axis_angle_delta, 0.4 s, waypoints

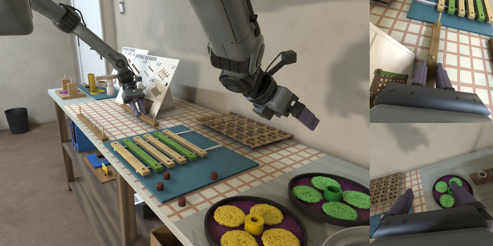R 599 -396 209, 82 -6 -57, -8 -100 0, 94. L 490 350 33, 4 -71 -71, -100 -7 0, 25. Base. Camera 50 -813 418, 48 81 -33, 86 -50 0

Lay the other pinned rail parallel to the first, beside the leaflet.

right position: 0.0 0.0 0.0
left position: -0.1 0.0 -1.4; rotation: 0.84 -0.53 -0.10 0.5; gripper: 4.0
base: 0.0 0.0 0.0
